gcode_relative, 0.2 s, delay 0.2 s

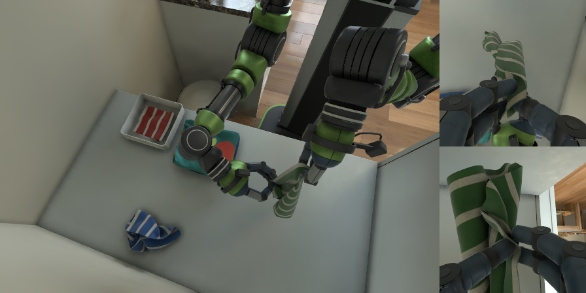R 535 -70 216, -37 79 -50, -89 -45 -6, 0, tips 0 -6 142, 12 8 145, -12 7 144. L 525 -24 362, 20 2 -98, 97 12 20, 0, tips 0 4 145, 12 -4 146, -12 -4 148. Base. Camera 709 -109 831, -32 -20 -93, -43 90 -5

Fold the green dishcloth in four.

T1 G91 G1 X0.0 Y0.0 Z0.0 A0.0 B0.0 C0.0 S16.8
T1 M100 (thumb) 0.0 -0.1 -0.3
T2 G91 G1 X0.0 Y0.0 Z0.0 A0.0 B0.0 C0.0 S0.2
